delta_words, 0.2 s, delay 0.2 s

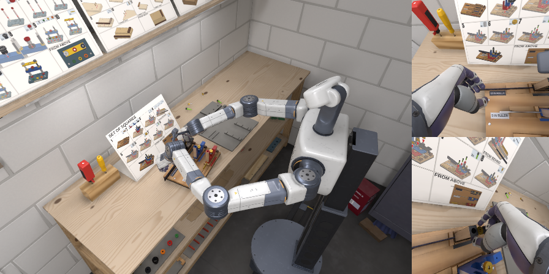R -115 1163 1151, 0 100 0, -42 0 91, 16, tips 17 25 124, 15 68 125, 6 44 75, -10 40 66, -22 39 60. L -185 1106 948, 27 91 33, 96 -24 -11, 18, tips 15 -31 124, 21 -64 125, 4 -63 125, -12 -64 122, -27 -66 110. Base. Camera 1253, 0 70 72, 100 1 0

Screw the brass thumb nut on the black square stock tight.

R right 1 away 1 ccw 54 close 1t498501500i500500500m500500500r500500500l501499500 L away 1 tipaway 0 open 1t500500500i500499500l500500500 B500500500
